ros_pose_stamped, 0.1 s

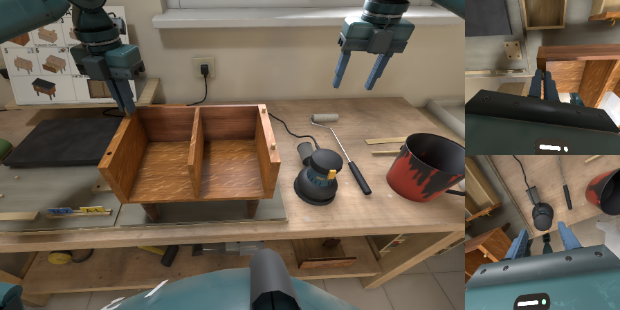R 599 -194 313, 0 0 -100, 1 -100 0, 60. L 482 295 284, -1 0 -100, -8 -100 0, 7. Base. Head 8 45. Camera 110 11 541, 70 10 -71, 14 -99 0
right_pose: {position: {x: 0.5992, y: -0.1938, z: 0.3135}, orientation: {x: -1.000, y: -0.005, z: 0.001, w: 0.001}}
right_gripper: {position: 0.0599}
left_pose: {position: {x: 0.4819, y: 0.2950, z: 0.2843}, orientation: {x: 0.999, y: -0.042, z: -0.006, w: 0.001}}
left_gripper: {position: 0.0065}
base: {forward: 0.0000, left: 0.0000, turn_left: 0.000}
head: {pan: 0.138, tilt: 0.787}

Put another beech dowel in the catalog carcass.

left_pose: {position: {x: 0.4819, y: 0.2950, z: 0.2783}, orientation: {x: 0.999, y: -0.042, z: -0.006, w: 0.001}}
left_gripper: {position: 0.0000}
head: {pan: 0.141, tilt: 0.787}
